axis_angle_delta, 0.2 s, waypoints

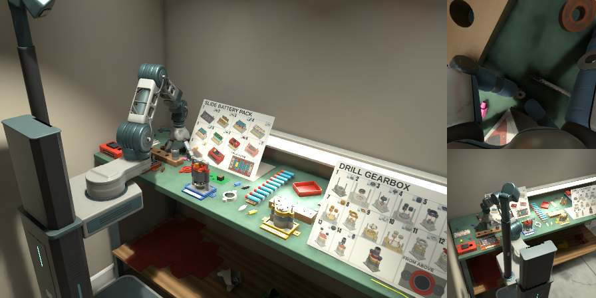R 578 143 -7, 0 0 -100, 99 -17 0, 22, tips 0 -21 127, 126 0 137, 0 20 127, -126 0 136. Base. Camera -574 -1098 791, 70 58 -41, 64 -77 1

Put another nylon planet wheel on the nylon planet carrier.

position: 0.0 0.0 -0.7; rotation: -0.32 0.13 0.94 0.6; gripper: 1.2; thumb: 0.0 0.5 0.0; index: -0.2 0.0 0.2; middle: 0.0 -0.5 0.0; ring: 0.2 0.0 0.2
base: 0.0 0.0 0.0
